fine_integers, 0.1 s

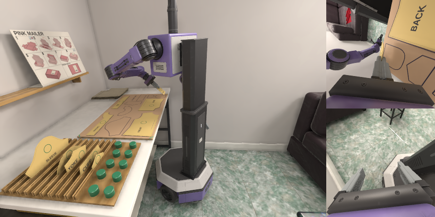R -79 -293 466, -65 14 -75, -1 98 19, 94. L 282 -69 896, -61 -35 -71, 61 36 -70, 1. Base. Camera -599 924 1286, 59 -70 -41, -78 -62 -7
-7860,-29325,46574,1051,-24286,-2310,9400,28168,-6896,89649,-12894,-22536,9178,73,0,0,0

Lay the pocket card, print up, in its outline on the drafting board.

-7852,-29294,46587,1047,-24290,-2305,9400,28403,-8066,87493,-12884,-22587,9332,5,12,1,-4
